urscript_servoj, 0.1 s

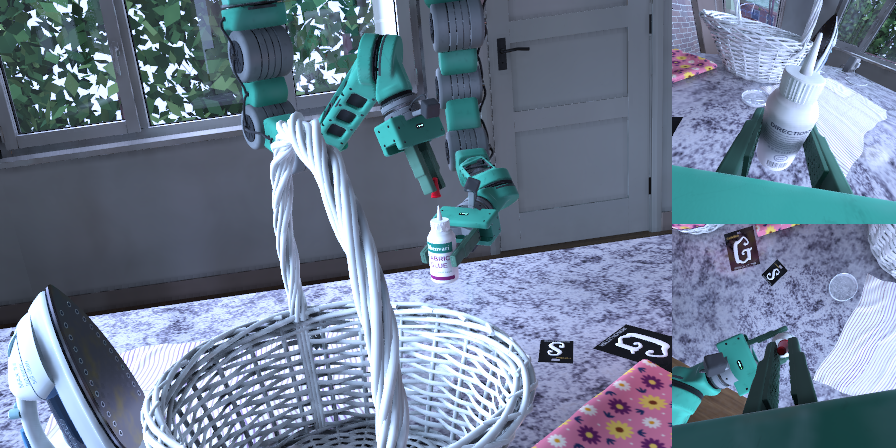R joints -18 -4 67 62 140 128 124, 540 -43 235, 34 20 -92, 50 -87 0, 13. L joints -16 -21 36 80 73 -44 127, 536 -48 118, 64 -73 -22, -75 -66 0, 46. Torso joints 246. Base. Camera 1584 -412 540, -94 17 -29, 22 97 -13
servoj([-0.3065, -0.0698, 1.1628, 1.0796, 2.4385, 2.2256, 2.1676]) # right
rq_move(224) # right
servoj([-0.2723, -0.3681, 0.6231, 1.3956, 1.2752, -0.7595, 2.2191]) # left
rq_move(142) # left
set_torso([0.246])
set_base([0.000, 0.000, 0.0000])

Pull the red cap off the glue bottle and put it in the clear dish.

servoj([-0.2515, 0.0696, 1.0728, 0.9876, 2.4717, 2.1558, 2.2270]) # right
rq_move(255) # right
servoj([-0.2722, -0.3673, 0.6230, 1.3955, 1.2768, -0.7603, 2.2185]) # left
rq_move(165) # left
